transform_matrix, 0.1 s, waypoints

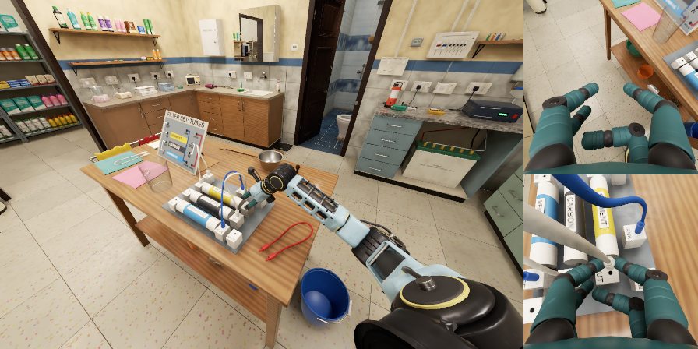R 603 -251 92, 59 24 -77, 37 -93 -1, 8, tips 18 -14 131, 19 10 130, -19 -17 113, -19 -33 131. L 540 376 312, 67 1 -74, 0 -100 -1, 32, tips 19 24 131, 19 -24 131, -19 -37 131, -19 -22 84. Base. Head -29 35. Camera 127 -45 571, 72 -39 -57, -48 -88 0
right matrix: 0.715 0.374 0.591 0.603 0.284 -0.927 0.243 -0.251 0.639 -0.006 -0.769 0.092; gripper: 0.008; thumb: 0.018 -0.014 0.131; index: 0.019 0.010 0.130; middle: -0.019 -0.017 0.113; ring: -0.019 -0.033 0.131
left matrix: 0.743 0.002 0.670 0.540 -0.003 -1.000 0.006 0.376 0.670 -0.007 -0.743 0.312; gripper: 0.032; thumb: 0.019 0.024 0.131; index: 0.019 -0.024 0.131; middle: -0.019 -0.037 0.131; ring: -0.019 -0.022 0.084
base: 0.000 0.000 0.000
head: -0.501 0.611

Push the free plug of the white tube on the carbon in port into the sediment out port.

right matrix: 0.750 0.373 0.547 0.599 0.289 -0.928 0.237 -0.253 0.596 -0.020 -0.803 0.083; gripper: 0.000; thumb: 0.019 0.011 0.119; index: 0.019 -0.026 0.103; middle: -0.019 -0.017 0.114
left matrix: 0.741 0.006 0.671 0.540 0.003 -1.000 0.005 0.376 0.671 -0.002 -0.741 0.312; gripper: 0.033; thumb: 0.019 0.025 0.131
head: -0.499 0.612
